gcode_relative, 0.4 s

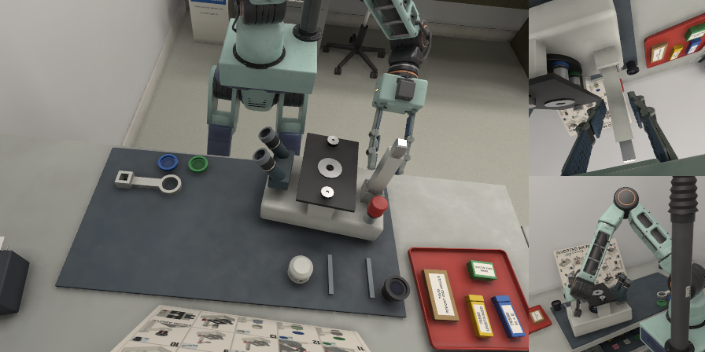R 404 311 193, 86 -10 -50, 11 99 -1, 46. Base. Camera 862 57 767, -56 -1 -83, -9 99 5

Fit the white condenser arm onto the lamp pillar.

G91 G1 X-46.2 Y-14.0 Z39.2 A7.6 B1.7 C-4.8 S45.6
